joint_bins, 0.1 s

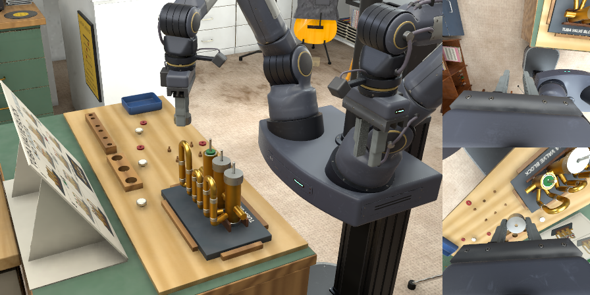R joints -23 30 10 88 -23 74 -107, 445 -43 1052, 0 -1 -100, 52 85 -1, 39. L joints -27 -20 -31 106 -30 91 -3, 267 377 1124, -1 0 -100, 0 -100 0, 29. Torso joints 513. Base. Camera 856 996 1583, -39 -79 -48, -90 44 1

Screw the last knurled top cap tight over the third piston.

123 134 135 121 125 133 111 70 128 128 128 128 128 128 128 67 128 128 128 128
